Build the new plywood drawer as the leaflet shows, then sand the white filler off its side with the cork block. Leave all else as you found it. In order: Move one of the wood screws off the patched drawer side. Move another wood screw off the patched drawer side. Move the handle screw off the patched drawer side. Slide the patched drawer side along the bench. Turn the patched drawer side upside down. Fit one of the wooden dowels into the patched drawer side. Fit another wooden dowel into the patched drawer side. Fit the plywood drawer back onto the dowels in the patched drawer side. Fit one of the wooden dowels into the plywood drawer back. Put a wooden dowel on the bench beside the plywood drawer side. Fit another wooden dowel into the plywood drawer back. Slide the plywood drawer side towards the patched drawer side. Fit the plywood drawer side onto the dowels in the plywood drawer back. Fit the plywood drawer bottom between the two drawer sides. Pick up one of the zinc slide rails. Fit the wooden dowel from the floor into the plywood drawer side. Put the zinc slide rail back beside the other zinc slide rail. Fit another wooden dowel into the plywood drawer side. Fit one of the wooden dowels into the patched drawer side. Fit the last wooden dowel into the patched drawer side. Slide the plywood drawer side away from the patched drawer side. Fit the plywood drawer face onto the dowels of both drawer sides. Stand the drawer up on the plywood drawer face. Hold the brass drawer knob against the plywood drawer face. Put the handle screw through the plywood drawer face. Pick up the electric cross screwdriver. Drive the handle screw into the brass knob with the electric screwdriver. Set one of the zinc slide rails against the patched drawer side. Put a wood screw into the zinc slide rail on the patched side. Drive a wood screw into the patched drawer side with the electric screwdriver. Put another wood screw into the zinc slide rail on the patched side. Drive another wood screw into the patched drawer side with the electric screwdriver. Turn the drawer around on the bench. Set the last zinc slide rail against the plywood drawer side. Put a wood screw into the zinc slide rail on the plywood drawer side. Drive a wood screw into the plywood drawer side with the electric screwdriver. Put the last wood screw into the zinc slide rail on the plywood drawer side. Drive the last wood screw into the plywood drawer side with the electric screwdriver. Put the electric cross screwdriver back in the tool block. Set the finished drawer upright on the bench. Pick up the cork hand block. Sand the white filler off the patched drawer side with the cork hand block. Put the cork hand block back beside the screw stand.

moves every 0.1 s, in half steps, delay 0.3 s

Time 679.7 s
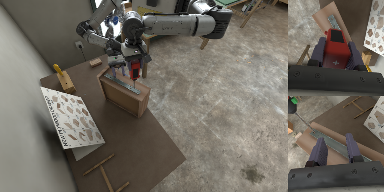C558 R469646376519540410402511484040e403643472 L494611359503599487407498464042e573568382

R393504534529526489500
R396504534529526489500
R397508536532526489500e469468542
R399510535532526489500
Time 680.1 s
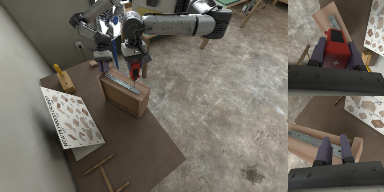C558 R446647384506558419402520507020e392634481 L494611359503599487407498464042e573568382

R409522532530526490500
R419534528530526490500
R432552525530528490500
R442566523529528489500
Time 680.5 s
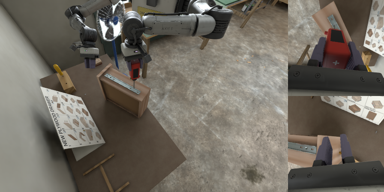C558 R424649391498575434408524530020e384627491 L494611359503599487407498464042e573568382

R455582520529526489500
R465592516532526489500
R473600515532526489500
R477604512530526490500
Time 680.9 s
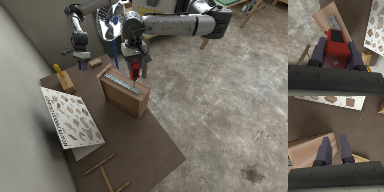C558 R410661397493588453418522553020e383626494 L494611359503599487407498464042e573568382

R476606515530526490500
R478606514529526489500
R478602511527526490500
R477598509527524490500
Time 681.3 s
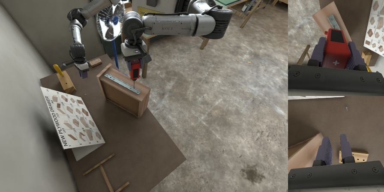C558 R404680399493596473430515570020e386631491 L494611359503599487407498464042e573568382

R483580500520518493500
R486560488510510497500
R486544478504504499500
R487536472
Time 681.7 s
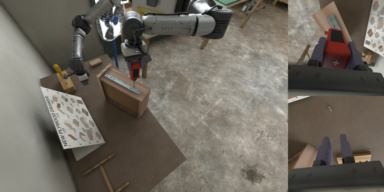C558 R399705402499600497447502585020e393639484 L494611359503599487407498464042e573568382

R488530469
R490530473
R494518485
R498506494
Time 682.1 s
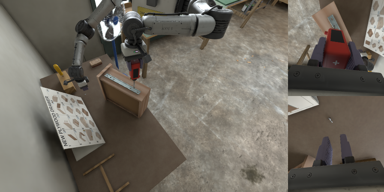C558 R396714398500600500450500586020e400642476 L494611359503599487407498464042e573568382

hold
hold
R499518498500498500500
R496538498500494500500
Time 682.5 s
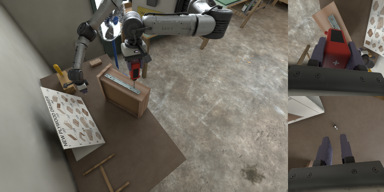C558 R395718395500600500449500586020e404643471 L494611359503599487407498464042e573568382

R499544498
R499536498500496500500
R499530498
R499522498
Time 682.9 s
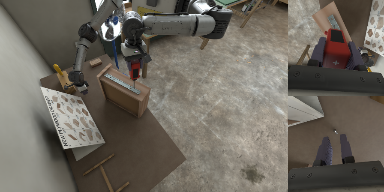C558 R394722394500600500448500585020e406645469 L494611359503599487407498464042e573568382

R500512500
R499504498
hold
R497502500498500501496
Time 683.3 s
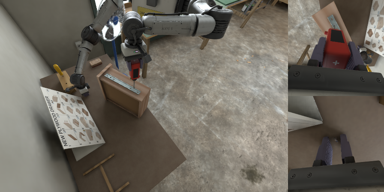C558 R395729394500600500446500584020e411647466 L494611359503599487407498464042e573568382

hold
hold
hold
R499500498500500500500
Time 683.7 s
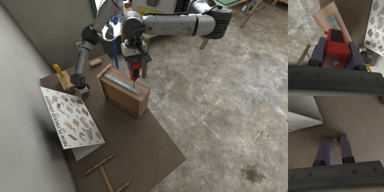C558 R395729394500600500446500584020e411647466 L494611359503599487407498464042e573568382

R502500499500500500496
hold
R500500500500500500497
hold
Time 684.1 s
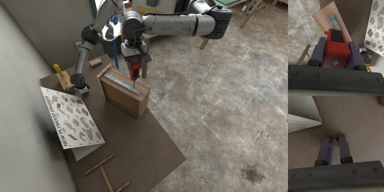C558 R394729394500600500446500584013e411647466 L494611359503599487407498464042e573568382

R500500500500500500497
hold
hold
hold
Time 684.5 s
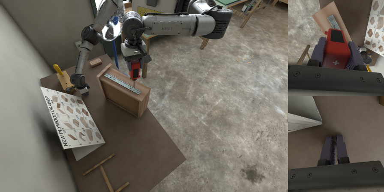C558 R394729394500600500446500584008e411647466 L494611359503599487407498464042e573568382

hold
R505490506
R508476514
R511460525
R515446527497500502500
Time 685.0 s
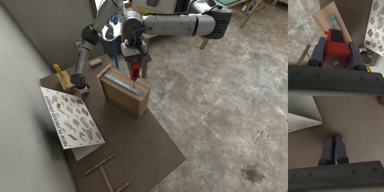C558 R394729394500600500446500584007e411647466 L494611359503599487407498464042e573568382

R521430519492500509500
R529418506486498515500
R534408492480498520500
R535402487477498522500
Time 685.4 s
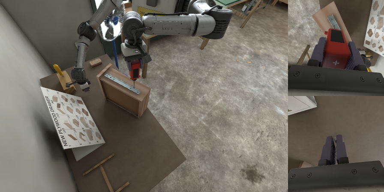C558 R397719399498600498446500584007e403645475 L494611359503599487407498464042e573568382

R535398484476498525500e472468513
R535398484476498525500
R534396482475498526500
R535396484475498526500
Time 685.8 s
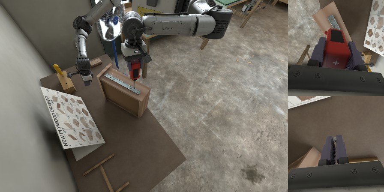C558 R404699398483597483445505583007e394640484 L494611359503599487407498464042e573568382

R535398484476498525500
R537398483476496525500 L500496500
R537396483475496526500 L500484500
R537396486475498526500 L494470502500502500500
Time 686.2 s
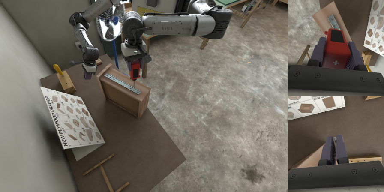C558 R412677395465587465442509581007e390634484 L494611359503599487407498464042e573568382

R540404483476498525500 L469460515500508500500
R544416482476498525500 L441458531498514501500
R553436481475498526500 L420458544498520501500e432474515
R563458481475498526500 L412462550500522500500e421474521
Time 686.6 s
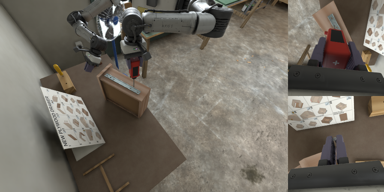C558 R420655392451571449438513578007e390630479 L493607360503599487406498465042e572567382

R575484477476498525500 L411464551500524500500e419478525
R584502476475498526500 L411466551498524501500e419484528
R591518475475498526500 L417468549498522501500e424488528
R592526477476498525500 L425476543498520501500e430490529
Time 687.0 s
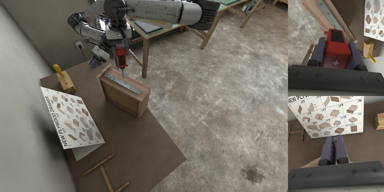C558 R432642388441550437434515574007e395628470 L476599369501599486402498479042e559562385

R577526480480498520500 L450500527498512501500e456500518
R555520484485498513500 L475522513500506500500e479510505
R528510491493498508500 L494520505
hold
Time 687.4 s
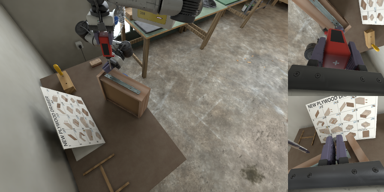C558 R451646383434526429431516570007e408633457 L459594379498599485400498495042e542559391

hold
hold
L499502498
L496506498
